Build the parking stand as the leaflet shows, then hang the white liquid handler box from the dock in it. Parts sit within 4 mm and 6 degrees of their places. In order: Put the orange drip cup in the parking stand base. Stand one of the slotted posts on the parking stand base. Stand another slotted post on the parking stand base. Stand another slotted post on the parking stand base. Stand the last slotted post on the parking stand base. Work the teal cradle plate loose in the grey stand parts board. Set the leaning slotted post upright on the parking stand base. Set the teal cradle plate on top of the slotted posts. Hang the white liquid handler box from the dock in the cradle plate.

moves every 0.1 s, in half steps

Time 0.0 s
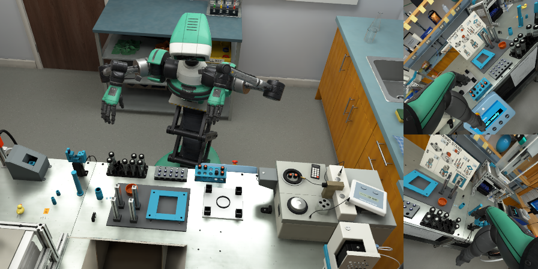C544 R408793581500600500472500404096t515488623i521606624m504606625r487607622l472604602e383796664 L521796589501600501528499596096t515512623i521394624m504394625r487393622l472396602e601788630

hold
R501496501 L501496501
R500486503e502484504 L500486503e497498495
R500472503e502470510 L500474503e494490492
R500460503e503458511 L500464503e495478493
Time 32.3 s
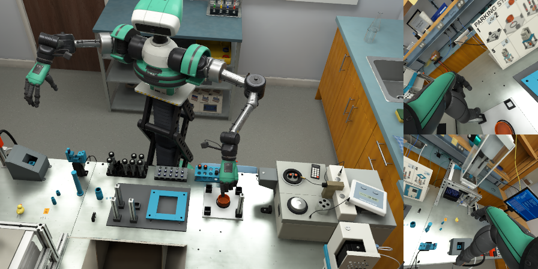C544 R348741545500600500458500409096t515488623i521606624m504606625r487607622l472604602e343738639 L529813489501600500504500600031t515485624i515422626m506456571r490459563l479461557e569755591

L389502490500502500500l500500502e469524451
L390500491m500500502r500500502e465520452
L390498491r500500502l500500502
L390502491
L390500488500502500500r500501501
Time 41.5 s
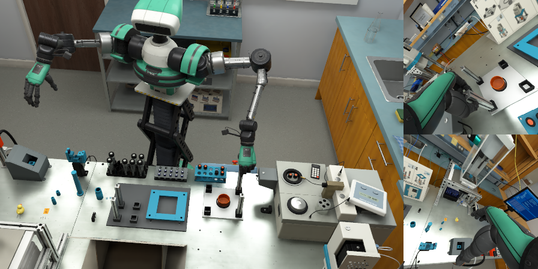C544 R348741546500600499458500409096t515488623i521606624m504606625r487607622l472604602e343738639 L555826524501600499504501600008t517470624i516440626m506454562r490457556l478458551e577740621

L496452499t500502500i500499500e501496520
L483430495t500502500i500498500m500499499
L449442492t500505500i500492500m500500502r500501502l500501501
L416468487501500501500t499510500i499488500m500501505r500502503l501502503
L398488479t499512500i500486500m500502508r500503504l501502506
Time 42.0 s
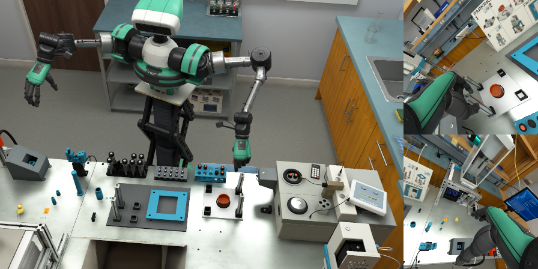C544 R349741546500600499458500409096t515488623i521606624m504606625r487607622l472604602e343737639 L545814522501600500504500600019t516477624i515431626m506455565r490458558l478459552e577740621

L394498475t499508500m500500506r500501506l500500504
L392502477m500501505l500500502
L395502479m500501504r500499503l500500502
L394500481r500500502
L394500481r500500502
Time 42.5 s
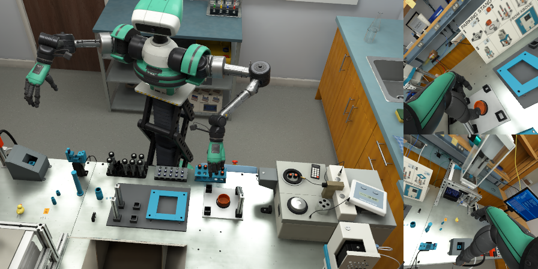C544 R349741545500600500458500409096t515488623i521606624m504606625r487607622l472604602e343737639 L517814516501600501504499600031t515485624i516421626m506457574r490459565l478460558e574748603

L393502479l501500501
L394502478
L394500478499502501500
L395500479l500501501
L394502481e436536427
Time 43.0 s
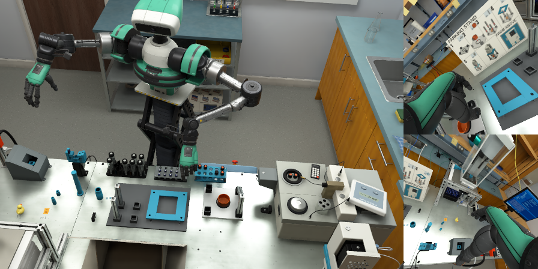C544 R349741545500600500458500409096t515488623i521606624m504606625r487607622l472604602e343737639 L489814511500600501505499600031t515485624i516421626m506457574r490459566l479460559e562761582

L393502482
L394500481
L394500481
L394500481
L395500479499502499500
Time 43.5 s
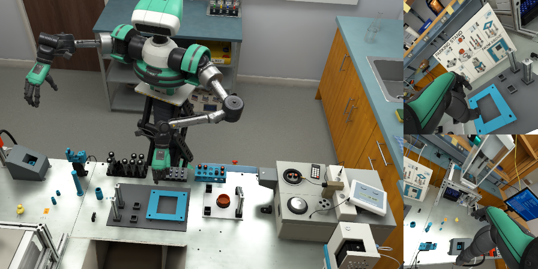C544 R348741545500600500458500409096t515488623i521606624m504606625r487607622l472604602e343738639 L460815505500600501505499600031t515485624i516421626m506457574r490459566l478461560e540768565

L397502481
L396502482
L394504486e401504476
L398508492e404502484
L409510497e416502492
